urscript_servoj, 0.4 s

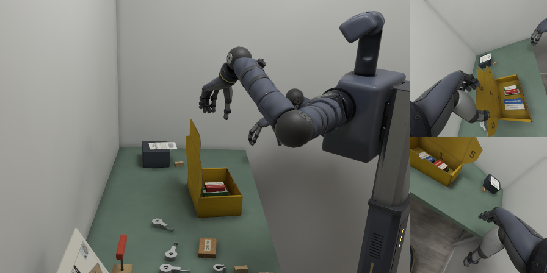R joints 27 20 -37 127 31 -95 15, 432 -44 965, 0 0 -100, 77 64 0, 96, tips 15 -12 123, 21 102 125, 4 106 126, -12 106 121, -28 102 103. L joints 68 104 -38 125 107 -75 10, 368 386 1209, 0 0 -100, -96 29 0, 63, tips 15 -8 124, 21 -85 126, 4 -86 125, -13 -87 122, -28 -89 109. Torso joints 741. Base. Camera -512 1587 1678, 57 -74 -35, -78 -62 4
servoj([0.4731, 0.3523, -0.6450, 2.2248, 0.5447, -1.6625, 0.2679]) # right
rq_move(0) # right
set_thumb([0.015, -0.012, 0.123]) # right
set_index([0.021, 0.102, 0.125]) # right
set_middle([0.004, 0.106, 0.126]) # right
set_ring([-0.012, 0.106, 0.121]) # right
set_little([-0.028, 0.102, 0.103]) # right
servoj([1.1898, 1.8219, -0.6554, 2.1883, 1.8610, -1.3109, 0.1825]) # left
rq_move(88) # left
set_thumb([0.015, -0.008, 0.124]) # left
set_index([0.021, -0.085, 0.126]) # left
set_middle([0.004, -0.086, 0.125]) # left
set_ring([-0.013, -0.087, 0.122]) # left
set_little([-0.028, -0.089, 0.109]) # left
set_torso([0.741])
set_base([0.000, 0.000, 0.0000])

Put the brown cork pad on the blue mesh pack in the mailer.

servoj([0.4737, 0.3520, -0.6452, 2.2236, 0.5445, -1.6622, 0.2676]) # right
set_index([0.021, 0.106, 0.124]) # right
set_ring([-0.012, 0.107, 0.121]) # right
servoj([1.2399, 2.0655, -0.7089, 2.1665, 1.8737, -1.3111, 0.2566]) # left
rq_move(89) # left
set_ring([-0.012, -0.087, 0.122]) # left
